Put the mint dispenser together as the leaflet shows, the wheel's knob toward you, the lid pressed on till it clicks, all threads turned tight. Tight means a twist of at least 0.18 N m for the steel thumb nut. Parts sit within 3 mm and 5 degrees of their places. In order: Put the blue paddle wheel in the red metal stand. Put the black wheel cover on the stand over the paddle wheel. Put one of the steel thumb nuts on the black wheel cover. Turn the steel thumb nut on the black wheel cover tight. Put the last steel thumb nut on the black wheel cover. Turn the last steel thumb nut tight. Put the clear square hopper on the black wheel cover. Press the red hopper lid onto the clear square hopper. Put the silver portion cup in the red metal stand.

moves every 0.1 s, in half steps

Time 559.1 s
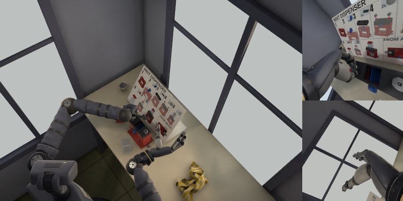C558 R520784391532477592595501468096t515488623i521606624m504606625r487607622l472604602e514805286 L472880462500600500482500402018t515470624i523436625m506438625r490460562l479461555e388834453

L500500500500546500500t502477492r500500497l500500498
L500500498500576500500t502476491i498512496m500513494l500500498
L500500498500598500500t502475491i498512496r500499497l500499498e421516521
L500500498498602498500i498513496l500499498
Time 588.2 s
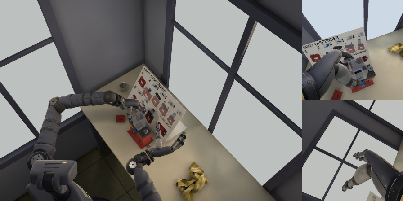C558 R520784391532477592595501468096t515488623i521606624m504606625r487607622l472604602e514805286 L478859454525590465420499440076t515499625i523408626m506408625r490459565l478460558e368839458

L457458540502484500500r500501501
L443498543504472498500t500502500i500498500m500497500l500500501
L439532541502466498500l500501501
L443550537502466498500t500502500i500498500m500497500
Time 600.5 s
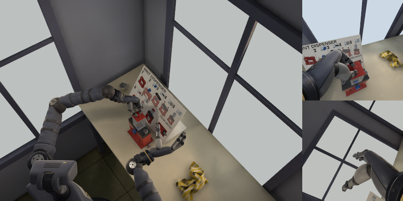C558 R520784391532477592595501468096t515488623i521606624m504606625r487607622l472604602e514805286 L480853452531582452417499445004t516467624i516441625m507455563r490457556l478458550e369841458

hold
hold
L500502498
L500508498
L500512500
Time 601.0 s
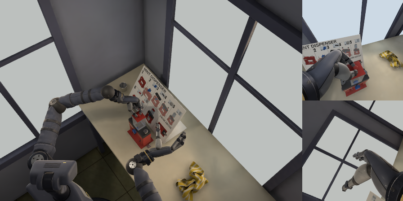C558 R520784391532477592595501468096t515488623i521606624m504606625r487607622l472604602e514805286 L480853452531582452417499445004t516467624i516441625m507455563r490457556l478458550e369841458

L500516500t501486495i502514495
L502520498500500502500t502483494i503517494
L502522498t501481492i503519492
L502524498t502478491i504522491e496502500
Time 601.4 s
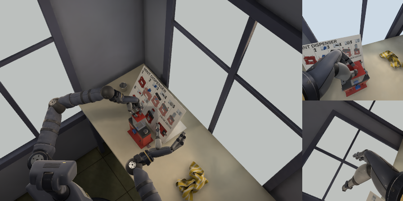C558 R520784391532477592595501468096t515488623i521606624m504606625r487607622l472604602e514805286 L480853452532582453417500444003t516466624i516441625m507455563r490457556l478458550e368842458

L502528498t501476490i504524489
L502530498t502474490i505525489
L502534498t502475490i505526488
L502536498
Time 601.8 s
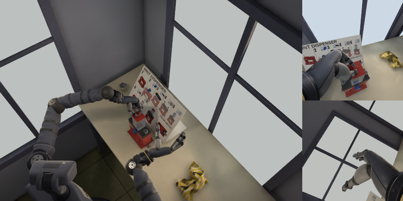C558 R520784391532477592595501468096t515488623i521606624m504606625r487607622l472604602e514805286 L480853452533582453417501444003t517466624i516441625m507455563r490457556l478458550e368841458

L502540498
L504542498
L504546498
L504548498
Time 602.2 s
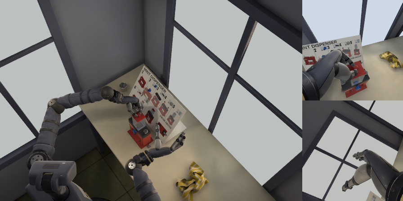C558 R519784390532477592595500468096t515488623i521606624m504606625r487607622l472604602e514805286 L480853452533582453417502445003t517466624i516441625m507455563r490457556l478458550e367842458

L504504504500500500500
hold
hold
R498498500
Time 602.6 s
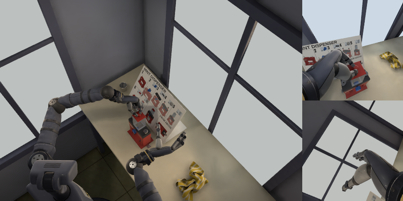C558 R520784391532477592595501468096t515488623i521606624m504606625r487607622l472604602e514805286 L480853453533582453417502445003t517466624i516442625m507455563r490457556l478458550e367842459

hold
hold
L502500502t501479492i504520492
L502498502t500492498i501508498
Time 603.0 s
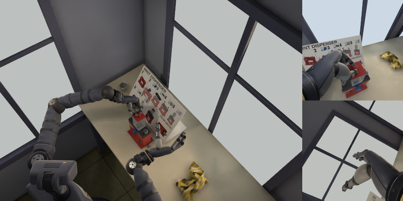C558 R520784391532477592595501468096t515488623i521606624m504606625r487607622l472604602e514805286 L480853453533582453417502445003t518466624i518442625m507455563r490457556l478458550e367842458

Lt500501500i499500500
Lt498502500i496499499
L500498498t500503499i499497499
Lt500503499i499496499
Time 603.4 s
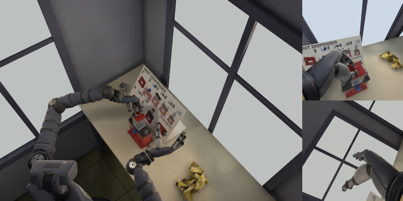C558 R520784391532477592595501468096t515488623i521606624m504606625r487607622l472604602e514805286 L480853453533582453417502445008t517470624i516439625m507455563r490457556l478458550e368842458

Lt499507500i499493500m500499503r500501502l500500503
Lt499505501i499494501m500502507r500502506l500501503
L500496500t498503501i499496501m500501504r500501505l501502506
L498478500i500498500m500501506r500501503l500501503
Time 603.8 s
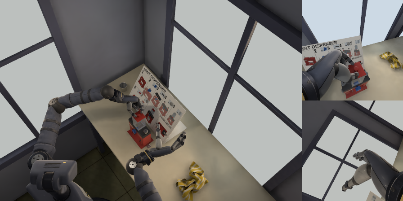C558 R520784391532477592595501468096t515488623i521606624m504606625r487607622l472604602e514805286 L480852453533582453417502445016t516475624i515432625m507456568r490459561l478460555e368842458

L496460504500498502500t499502500i500498500m500500505r500502504l501502503
L488458521502490504500i500498500m499500505l501501503
L477470540506480505500t500504500i500496500r500501503
L467496559509472507500i500497500m500500502l500500502
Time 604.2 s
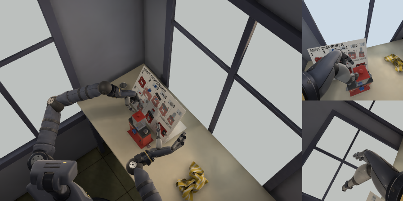C558 R520784391532477592595501468096t515488623i521606624m504606625r487607622l472604602e514805286 L477845459535584459423501436021t515478624i515429625m506456573r490461565l479461558e367837458

L463522567509468507500t500504500i500496500m500500501r500499501e466490501
L462536571506466505500r500499501l500500501e462496501
L464540571506464505500t500504500i500496500
L464544569508464505500
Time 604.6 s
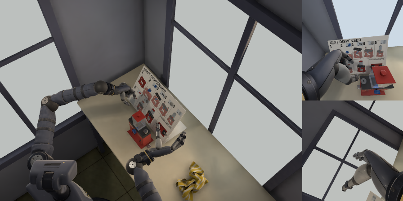C558 R520784391532477592595501468096t515488623i521606624m504606625r487607622l472604602e514805286 L469853475540588473442502418027t515482624i515424625m506456574r490460566l479461559e359836458

L463546567508464503500t500504500i500497500
L464548569506464501500i500497500
L464548569506464500500t500504500i500497500
L464548569506464498500i499497500
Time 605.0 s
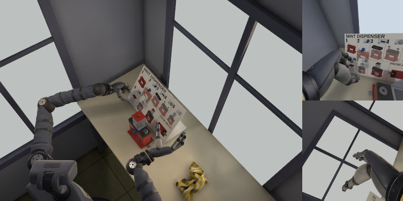C558 R520784391532477592595501468096t515488623i521606624m504606625r487607622l472604602e514805286 L461863491545589489466506406032t515486624i515421625m506456574r490460566l479461560e354840458

L466548569506464498500t500504500i499497500e484514499
L466548571506464496500i500497500e486516499
L466548569505466494500t500503500i500497500e488518499
L464550569505464494500t500503500i500496500
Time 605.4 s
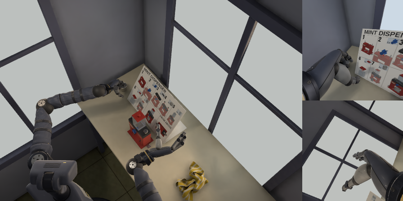C558 R520785391532477592595501468096t515488623i521606624m504606625r487607622l472604602e514805286 L453874507549587505493510401038t515489624i515417625m506456574r490460566l479461560e350844458

L464548569505464492500t500503500
L464550569503466490500t500504500i500496500
L464552569503466488500t500504500
L465552567503466488500t500504500i500496500
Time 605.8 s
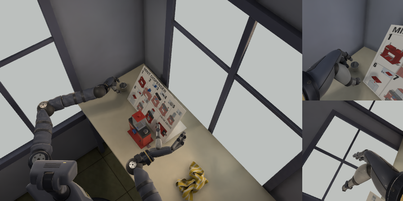C558 R520784391532477592595501468096t515488623i521606624m504606625r487607622l472604602e514805286 L445885523553583521520512403044t515494624i515413625m506456574r490460566l479461560e350850458

L469554565503466486500t500504500i500497500e510522499
L471556559503468486500i500497500
L474556548503474486500t500503500i500498500
L484548529501482490500
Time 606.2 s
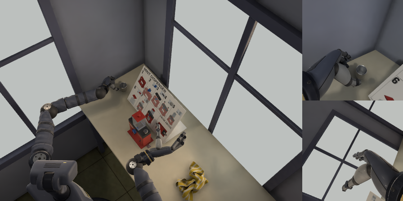C558 R520784391532477592595501468096t515488623i521606624m504606625r487607622l472604602e514805286 L440897535555576533541510409050t515497624i515409625m506456574r490460566l479461560e352855458

L493538513501488494500
L498520504
hold
hold
hold
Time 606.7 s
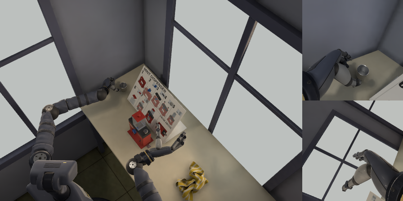C558 R520784391532477592595501468096t515488623i521606624m504606625r487607622l472604602e514805286 L439900537555575536544510411051t515498624i515409625m506456574r490460566l479461560e354858458

L512514503
L523530508500498502500
L529542514500498504500
L531544515500500504500
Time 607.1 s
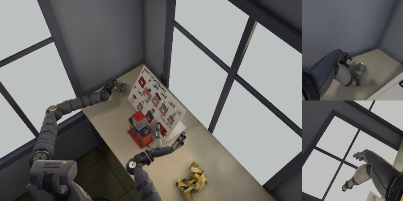C558 R520784391532477592595501468096t515488623i521606624m504606625r487607622l472604602e514805286 L443906538554576536545510411051t515498624i515409625m506456574r490460566l479461560e360861457

L527536512
L519524508500500502500
L513520507
L511518507e522502496
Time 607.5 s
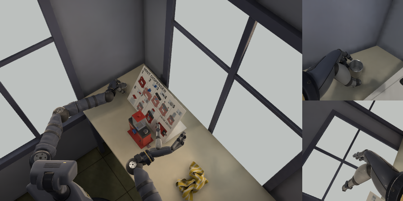C558 R520784391532477592595501468096t515488623i521606624m504606625r487607622l472604602e514805286 L448912540553577536544511411051t515498624i515409625m506456574r490460566l479461560e368864457

L506510505
hold
hold
L500500498
Lt500497500i500502500
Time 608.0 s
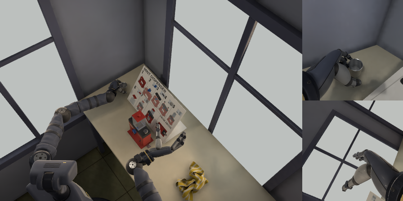C558 R520784391532477592595501468096t515488623i521606624m504606625r487607622l472604602e514805286 L449914541553577536544511411051t515498624i515409625m506456574r490460566l479461560e370864456

L502500502t501495500i501504500
L502500504t500497500i500503500
Lt500491500i500509500
Lt500488500i500512500
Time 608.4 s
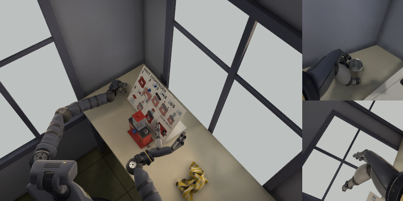C558 R520784391532477592595501468096t515488623i521606624m504606625r487607622l472604602e514805286 L449914542553577536544511411043t515493624i515414625m506456574r490460566l479461560e371864456

Lt500489500i500512500
Lt500490500i500511500
Lt500502500i500501500
Lt501497499i501506499m500500499r500500499l500500499
Lt501491499i502511498m500500497r500500497l501500497
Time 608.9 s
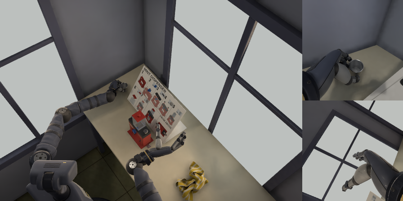C558 R520784391532477592595501468096t515488623i521606624m504606625r487607622l472604602e514805286 L449914542553577536544511411031t515486624i515424625m506456574r490460565l479461559e371864456

L500496500t501486498i502513498
L500476500i501512498m500500497r500500497l501499497
L500452496t501484498i501515498m500500497r500500497l501500497
L500432476m500500497
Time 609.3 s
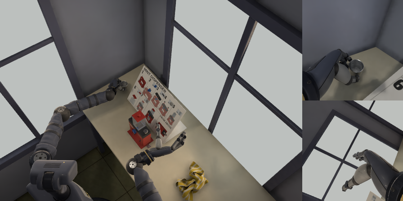C558 R520784391532477592595501468096t515488623i521606624m504606625r487607622l472604602e514805286 L449907541553577536545511411029t515484624i515425626m506456569r490460561l480461555e369862457

L502424450m500500497r500500497l500500498
L504442421500502500500e454474506
L504464403m500500497r500499497l500499498e458482503
L503484393498502500500e464492501
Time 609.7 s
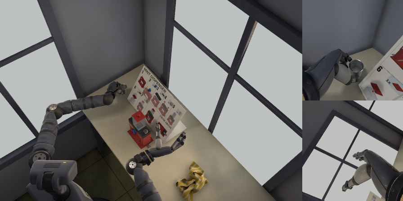C558 R520784391532477592595501468096t515488623i521606624m504606625r487607622l472604602e514805286 L450896523553577536544511411029t515484624i515425626m506456566r491460558l479460553e360857458

L505492389498504500500i501515497m500500497l500499498e474496500
L505500389m500499498r499499499e484500499
L505504389500502500500e492504499
L505508389500504500500
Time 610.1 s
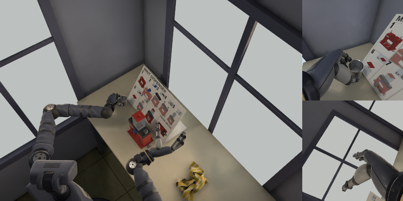C558 R520784391532477592595501468096t515488623i521606624m504606625r487607622l472604602e514805286 L451896499554577535542511410029t515484624i514425626m506455564r490459557l479459551e356857458

L505508389m500499499r500499499l500499499
L505508389498502500500
L507506389498502500500e526510500
L507508389500504500500e534510499
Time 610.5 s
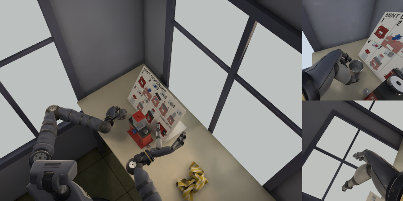C558 R520785391532477592595501468096t515488623i521606624m504606625r487607622l472604602e514805286 L452897475555577533540511409030t515484624i514425626m506455563r490458556l478458551e358860458

L507508389e544518496
L507510389e554524494
L507512389498502500500e559524491
L510514397498504500500e563524487
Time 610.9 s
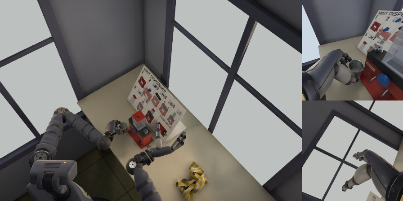C558 R520784391532477592595501468096t515488623i521606624m504606625r487607622l472604602e514805286 L453899451556577532539511408030t515484624i514425626m506455563r490458556l478458551e369864456

L514516405e575506486
L521526416500502502500e585476489
L531538433500504502500e585474483
L533542463e559492483
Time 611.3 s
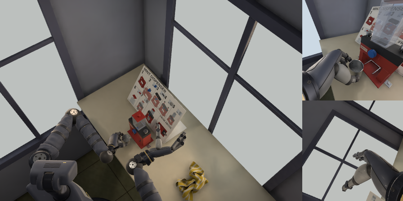C558 R520785391532477592595501468096t515488623i521606624m504606625r487607622l472604602e514805286 L458905436556577532537511408030t515484624i514425626m506455563r490458556l478458551e386862453

L530538494e527504490
L517524509
L505510508
hold
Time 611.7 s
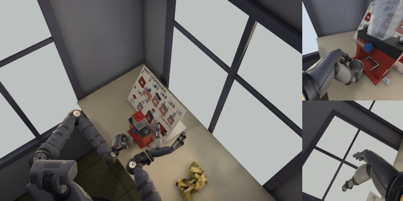C558 R520784391532477592595501468096t515488623i521606624m504606625r487607622l472604602e514805286 L462910436556577531536511407030t515484624i514425626m506455563r490458556l478458551e390863452

hold
hold
hold
L515502513
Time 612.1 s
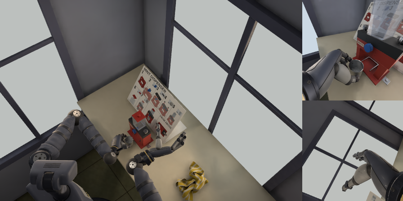C558 R520784391532477592595501468096t515488623i521606624m504606625r487607622l472604602e514805286 L462910436556577531536511407030t515484624i514425626m506455563r490458556l478458551e390863452

L528504524500500498500t500485498i503515497r500499500
L532506527
L530508524
L524508518e508494499
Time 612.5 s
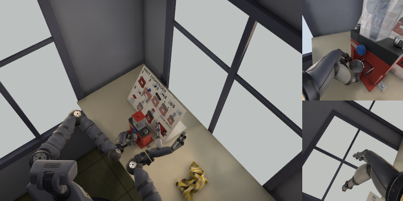C558 R520784391532477592595501468096t515488623i521606624m504606625r487607622l472604602e514805286 L469912442556577531536510407030t514485624i516425626m506455563r490457556l478458551e391863451

L515506513
hold
L502502502
hold
L500502500
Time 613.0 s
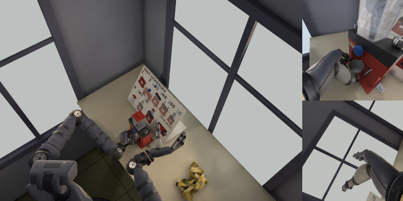C558 R520784391532477592595501468096t515488623i521606624m504606625r487607622l472604602e514805286 L471912443556577531536510407030t514485624i516425626m506455563r490457556l478458550e391862451

Lt502489499i501511498
Lt500496500i500504500
Lt500501500i500499500
Lt499502500i500498500
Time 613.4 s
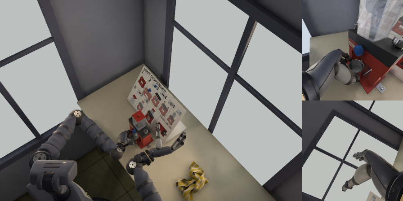C558 R520784391532477592595501468096t515488623i521606624m504606625r487607622l472604602e514805286 L470913443556577531536510407032t514486625i516423626m506455563r490457556l478458550e391863451

Lt499503500i500497500
Lt499504500i500496500
Lt500505500i500493500m500501505r500501502l500501503
Lt501503500m500502507r500502506
Lt501501500m500502507r500501504l501502506
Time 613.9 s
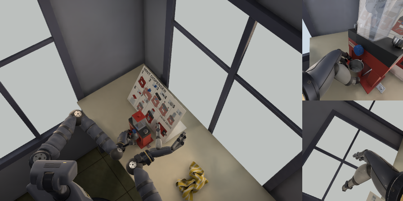C558 R520784391532477592595501468096t515488623i521606624m504606625r487607622l472604602e514805286 L471913443556577531536510407040t514491625i516417626m506456567r490458559l478459553e392863451

Li499499500m500500506l500501503
L498500498t500497500i499503500m500500505r500501505l501501505
L487500491t501496500i500503500m500500503
L477500484t500498500i500501500
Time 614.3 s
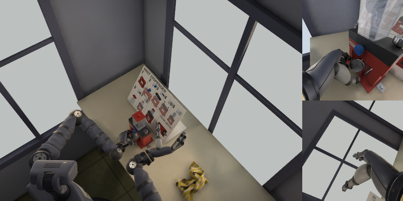C558 R520784391532477592595501468096t515488623i521606624m504606625r487607622l472604602e514805286 L470913442556577531536510407037t515489625i515418626m506457574r490460564l479461558e391863451

L479502486t500496500i500504500l500500501
L485504491t500499500i500502500
L490506495t501493499i501508499m500500499r500500499l500500499
L492506497t500496500i500505500m500500501r500500501l500500501
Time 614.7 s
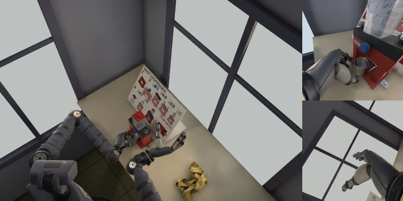C558 R520784391532477592595501468096t515488623i521606624m504606625r487607622l472604602e514805286 L466913440556577531536510407033t515486625i515421626m506457574r490460566l479461559e390864452

L494506497t500496500i500505500m500500501l500500501
L494504499t500497500i500504500l500500501
L494504499t500496500i500505500
L496506498t500496500i500505500
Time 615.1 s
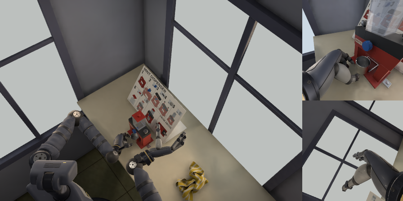C558 R520784391532477592595501468096t515488623i521606624m504606625r487607622l472604602e514805286 L464915439556577531536510407023t515480624i516428626m506457574r490460566l479461560e389865452

L496506498t500496500i500505500
L496506498t500496500i500506500
L496506498t500496500i500506500
L498504500t500496500
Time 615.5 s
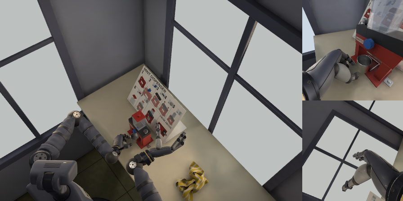C558 R520784391532477592595501468096t515488623i521606624m504606625r487607622l472604602e514805286 L464916439556577531536510407016t515476624i516434626m506457574r490460566l479461560e388866452

L504502506t500496500e504492500
L511502509t500495500
L515500511t500497499i500504499r500500499l500500499
L515500513t500493498i501508498m500500498r500500498l500500498
